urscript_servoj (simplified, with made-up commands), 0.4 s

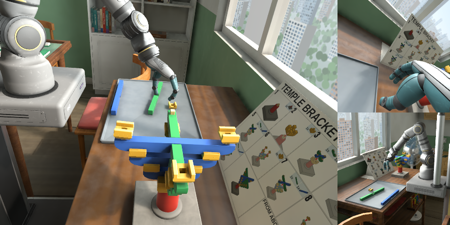R joints -46 12 -42 130 -54 18 88, 461 -18 163, 1 0 -100, 84 -55 1, 40, tips 13 13 105, 20 66 105, 6 66 105. Torso joints 588. Base. Camera 398 -684 493, 11 85 -51, 99 -7 10
servoj([-0.8010, 0.2129, -0.7357, 2.2657, -0.9381, 0.3189, 1.5387])
rq_move(127)
set_thumb([0.013, 0.013, 0.105])
set_index([0.020, 0.066, 0.105])
set_middle([0.006, 0.066, 0.105])
set_torso([0.588])
set_base([0.000, 0.000, 0.0000])

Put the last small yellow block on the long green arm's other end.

servoj([-0.8330, 0.4562, -0.6074, 2.1418, -0.9781, 0.0889, 1.5227])
set_base([0.000, 0.000, 0.0002])
